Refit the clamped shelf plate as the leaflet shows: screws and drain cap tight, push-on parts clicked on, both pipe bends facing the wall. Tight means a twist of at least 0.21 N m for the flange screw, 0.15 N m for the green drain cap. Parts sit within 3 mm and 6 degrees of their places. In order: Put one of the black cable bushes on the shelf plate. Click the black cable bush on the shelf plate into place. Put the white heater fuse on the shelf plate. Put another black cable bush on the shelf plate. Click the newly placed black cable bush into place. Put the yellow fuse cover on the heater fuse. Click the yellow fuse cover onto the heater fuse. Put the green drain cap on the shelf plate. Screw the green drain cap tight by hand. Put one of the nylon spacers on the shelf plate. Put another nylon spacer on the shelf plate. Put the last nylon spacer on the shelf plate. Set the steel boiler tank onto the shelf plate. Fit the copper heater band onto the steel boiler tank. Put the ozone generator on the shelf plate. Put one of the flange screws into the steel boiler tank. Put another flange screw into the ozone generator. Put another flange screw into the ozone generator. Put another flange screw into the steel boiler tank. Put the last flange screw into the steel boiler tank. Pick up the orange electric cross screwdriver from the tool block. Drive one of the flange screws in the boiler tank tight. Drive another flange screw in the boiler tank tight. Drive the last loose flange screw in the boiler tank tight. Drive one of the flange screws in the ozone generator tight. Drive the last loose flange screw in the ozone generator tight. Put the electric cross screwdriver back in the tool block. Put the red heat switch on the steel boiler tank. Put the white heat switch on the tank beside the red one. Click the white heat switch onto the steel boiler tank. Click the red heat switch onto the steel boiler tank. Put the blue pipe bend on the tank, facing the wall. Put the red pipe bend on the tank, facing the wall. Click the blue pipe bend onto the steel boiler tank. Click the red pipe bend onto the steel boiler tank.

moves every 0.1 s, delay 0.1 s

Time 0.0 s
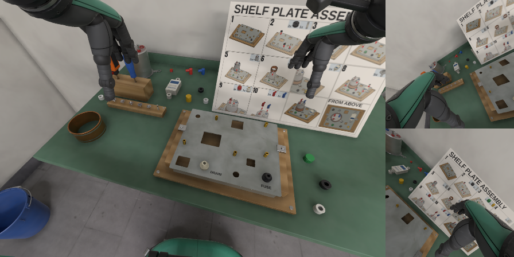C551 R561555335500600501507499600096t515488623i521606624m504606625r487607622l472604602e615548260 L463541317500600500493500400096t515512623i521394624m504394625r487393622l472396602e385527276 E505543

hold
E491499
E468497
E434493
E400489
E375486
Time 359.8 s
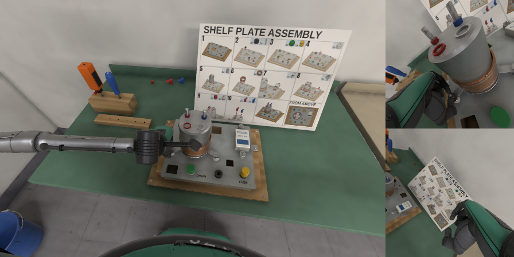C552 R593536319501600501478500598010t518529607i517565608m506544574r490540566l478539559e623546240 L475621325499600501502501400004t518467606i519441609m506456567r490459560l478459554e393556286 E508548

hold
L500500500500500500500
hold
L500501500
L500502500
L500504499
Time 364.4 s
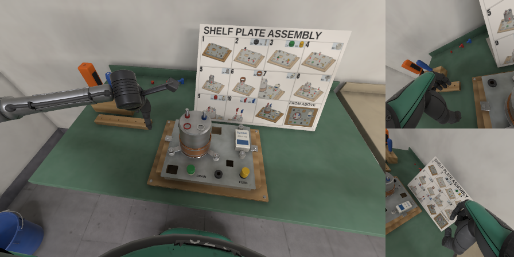C552 R593536319501600501478500598010t518529607i517565608m506544574r490540566l478539559e623546240 L454599345500600499538500408069t515494624i521410625m504410625r488409622l472408608e388545284 E508548

L465477536500482501500
L466477536500482500500
L465476536501481500500
L465476535501481501500
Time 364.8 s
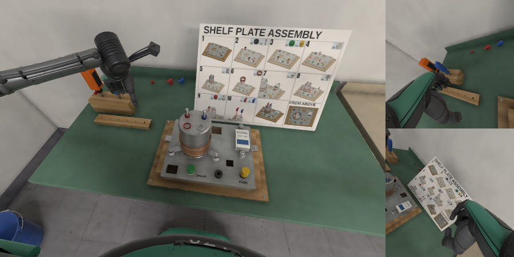C552 R593536319501600501478500598010t518529607i517565608m506544574r490540566l478539559e623546240 L439589360500600499562499421070t515496624i521411625m504410625r488410622l473412609e389541286 E508548

L465477535500482501500
L466477535500482500500
L466477535501481500500
L464479534501481501500e520489518
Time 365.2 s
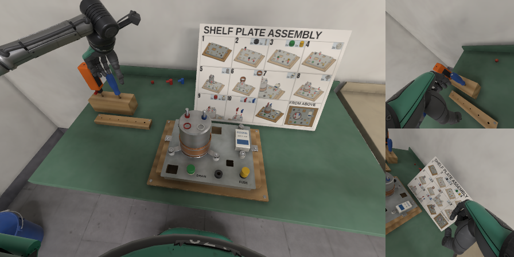C552 R593536319501600501478499598010t518529607i517565608m506544574r490540566l478539559e623546240 L424579374501600499581498441070t515496624i521411625m504410625r488410622l473412609e394539292 E508548

L461481532501481501500e521487517
L456486526501481501500
L453492520500482501500
L455497515500484501500
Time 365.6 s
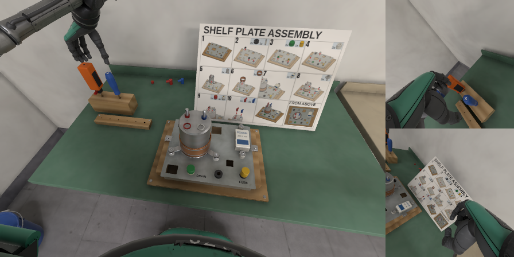C552 R593536319501600501478500598010t518529607i517565608m506544574r490540566l478539559e623546240 L408572387502600499594498466070t515496624i521411625m504410625r488410622l473412609e402534299 E508548

L461501511501486501500
L475507507501491501500
L489512503
L498509501
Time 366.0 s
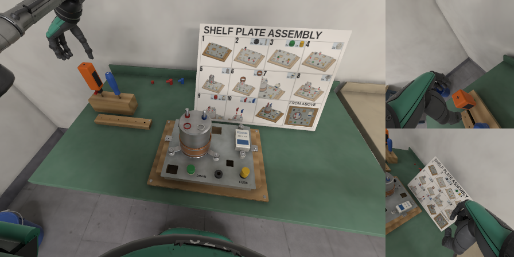C552 R593536319501600501478500598010t518529607i517565608m506544574r490540566l478539559e623546240 L392572392502600499599498485070t515496624i521411625m504410625r488410622l473412609e410533303 E508548

L499503500501500501500
hold
hold
hold
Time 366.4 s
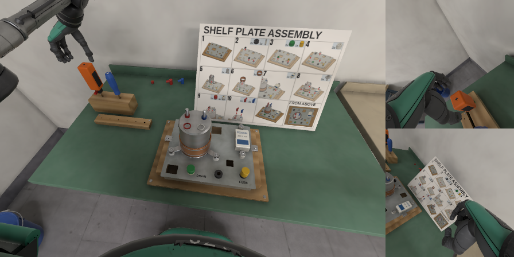C552 R593536319501600501478500598010t518529607i517565608m506544574r490540566l478539559e623546240 L391574392501600500599499485070t515496624i521411625m504410625r488410622l473412609e410534303 E508548

L500510502500499500500
L499520503
L499527503
L500529501
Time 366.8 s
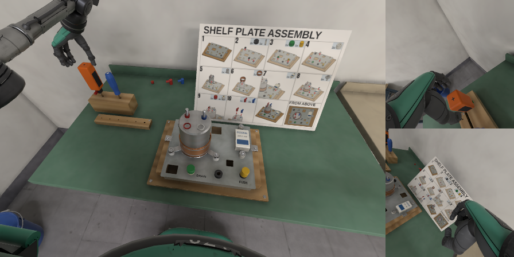C552 R593536319501600501478500598010t518529607i517565608m506544574r490540566l478539559e623546240 L391580393501600500599499486070t515496624i521411626m504410625r488410622l473412609e411535304 E508548

L500530500
L500528500
L500522500
L500516500
